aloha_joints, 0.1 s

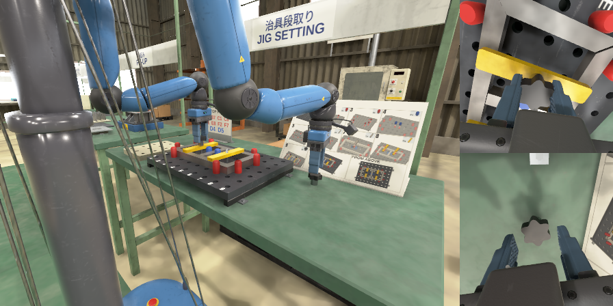R joints 12 9 88 0 -96 -112, 484 -305 63, 0 0 -100, 99 16 0, 54. L joints -17 -9 116 0 -107 118, 361 130 109, -1 0 -100, 98 19 -1, 37. Torso joints 796. Base. Camera -187 -556 306, 69 66 -29, 69 -72 0
[-0.296, -0.158, 2.021, 0.000, -1.868, 2.058, 0.39, 0.216, 0.155, 1.529, -0.004, -1.679, -1.950, 0.57, 0.796, 0.000, 0.000, 0.000]

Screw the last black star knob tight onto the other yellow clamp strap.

[-0.291, -0.161, 2.022, 0.007, -1.866, 1.628, 0.29, 0.215, 0.154, 1.531, -0.004, -1.679, -1.949, 0.57, 0.796, 0.000, 0.000, 0.000]
